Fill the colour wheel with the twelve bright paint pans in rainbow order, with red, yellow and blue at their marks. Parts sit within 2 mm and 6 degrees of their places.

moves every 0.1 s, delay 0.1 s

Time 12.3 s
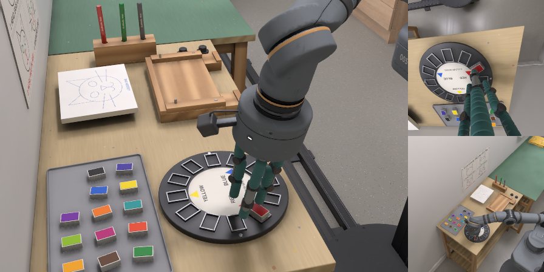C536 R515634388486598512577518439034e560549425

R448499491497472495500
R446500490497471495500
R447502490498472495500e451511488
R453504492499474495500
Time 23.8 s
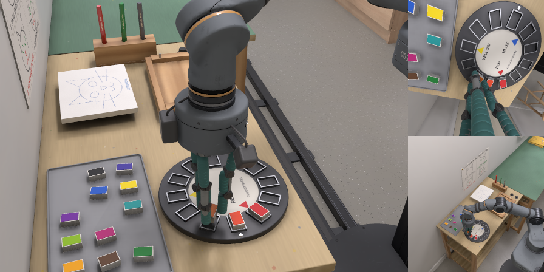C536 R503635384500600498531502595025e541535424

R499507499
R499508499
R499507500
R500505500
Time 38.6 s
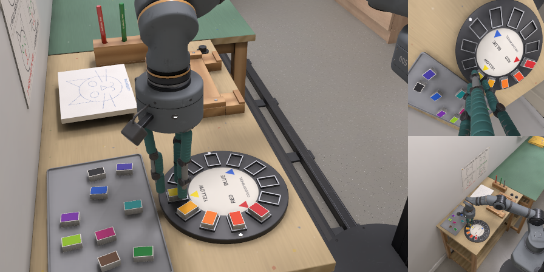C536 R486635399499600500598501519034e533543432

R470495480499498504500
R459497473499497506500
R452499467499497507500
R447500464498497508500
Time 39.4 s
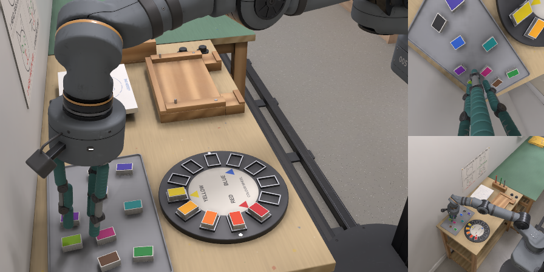C536 R452635375483598495595517527034e515558409

R487502494
R495501498
hold
hold
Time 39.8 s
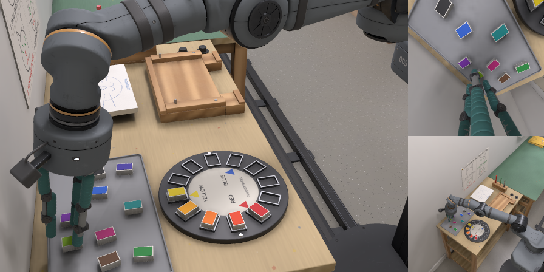C536 R449635374481598494594520527034e515560406

R500506499
R500511499
R500510499499500501500
R499507500
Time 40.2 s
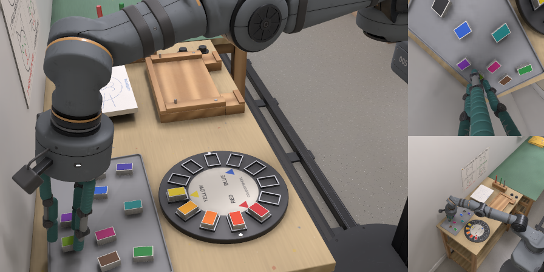C536 R449639373480598494594521527034e515562407

R500504501
R500502500
R500501499
hold
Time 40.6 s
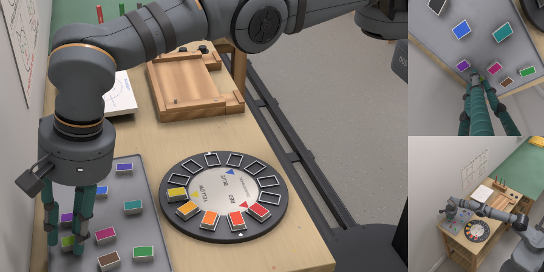C536 R449640373480598493594521527034e515563407

hold
R500500500500500500488
hold
R500501501
hold
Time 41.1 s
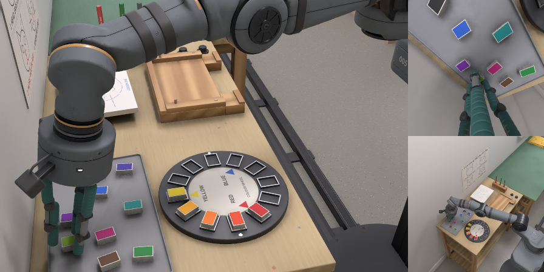C536 R449640373480598493594521527026e515563407

R500501500
hold
hold
R500494500
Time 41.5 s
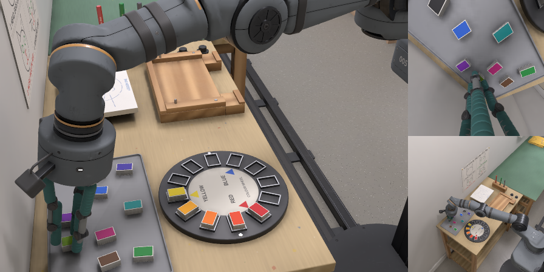C536 R449640373480598493594521527024e515563407

R501487501500501500500
R506484506500504500500
R513485512500507499500
R521489521500509499500e514478525
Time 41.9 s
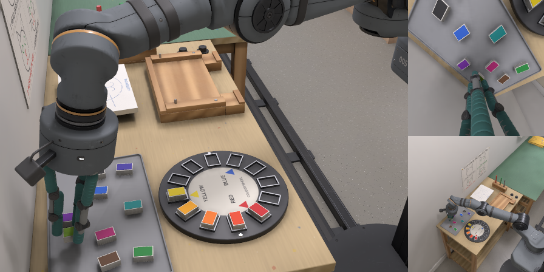C536 R451634376480598495595521522024e517558411

R528492526500512500500
R535494531500514500500
R539496534500515499500
R542499538500516498500
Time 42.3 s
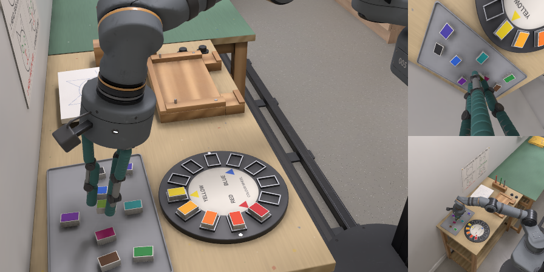C536 R465631389478598499598522502024e528549425

R544501539500516498500
R542503538500516499500
R537504533501515499500
R528506525501512498500e523498515
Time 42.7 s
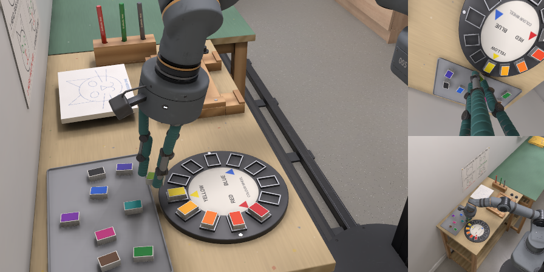C536 R483632405478598504595522479024e544542437

R519507517500508498500e514501510
R510505510500505499500
R504502503
R501500500
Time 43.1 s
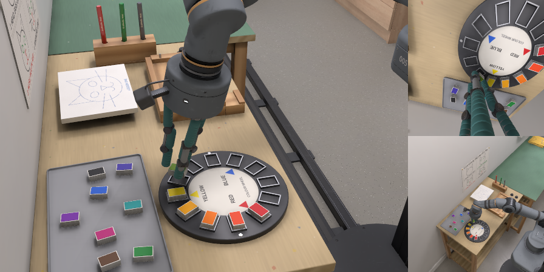C536 R489634410480598506593521471024e549542440

hold
hold
hold
R500501500
R500505500
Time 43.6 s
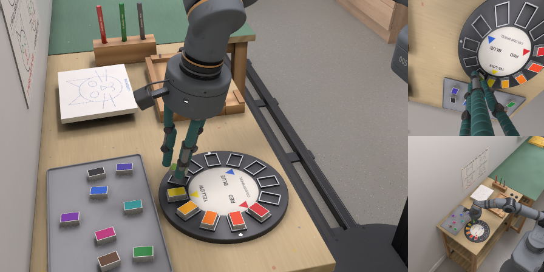C536 R489634410480598506593521471024e548543440

R500508500
R500508499
R500507499
R500505500
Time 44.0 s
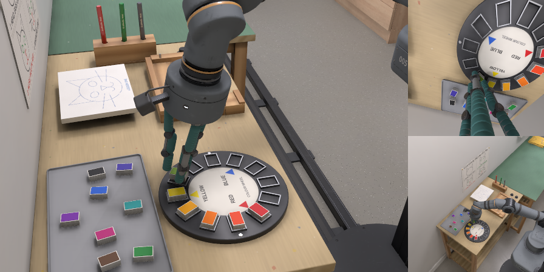C536 R489637410480598506593521471024e548545440

R499504500
hold
hold
R500500500500500500506
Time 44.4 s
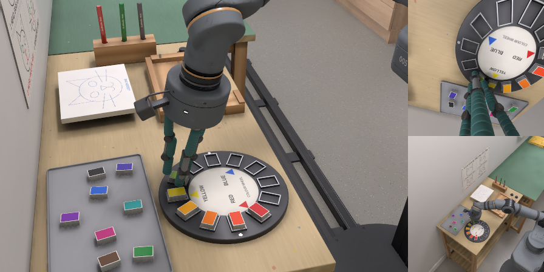C536 R489638410480598506593521471024e548545439

hold
hold
hold
R500499500
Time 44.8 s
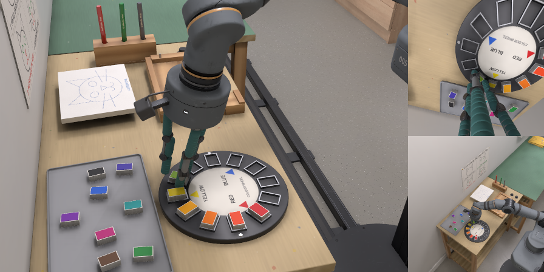C536 R489638410480598506593521471031e548545439

R500493500
R500487499500499499503
R498488491500497498500
R495493481499494497500
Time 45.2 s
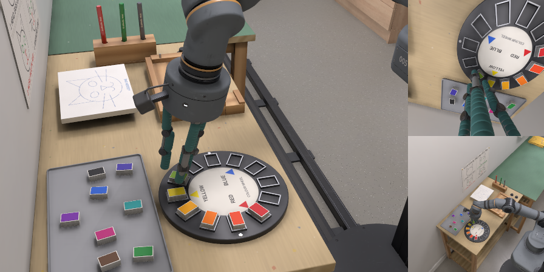C536 R488634409481598506594519473034e547543439

R490497467499491496500
R487498456499488494500
R485499446499487493500
R484501442499486493500
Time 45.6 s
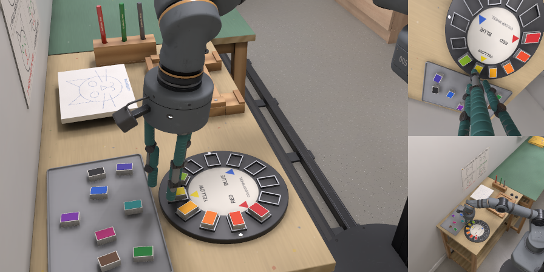C536 R483633391490599502599510488034e535546427

R485504444499486493500
R487506452500488494500
R491506465500491496500
R494505478499494499500
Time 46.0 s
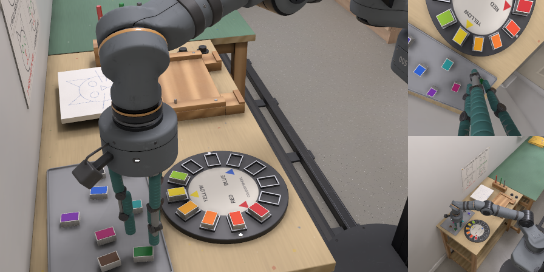C536 R478635370500600500600500506034e523552407

R496503491499497500500
hold
hold
hold
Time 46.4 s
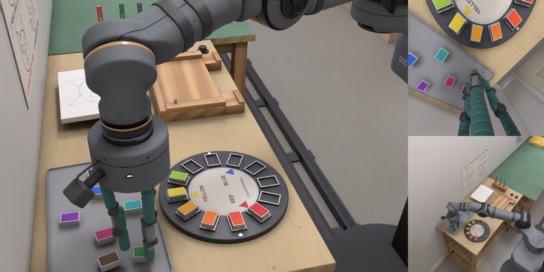C536 R477636368501600500600499509034e522553405

R499504500
R499509499500500501500
R499510499
R500507500
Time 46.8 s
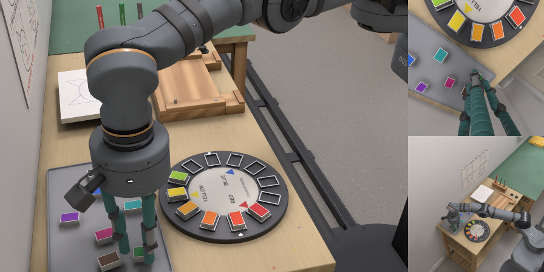C536 R477639368500600500600500509034e522554405

R500504500
R500503500
hold
hold
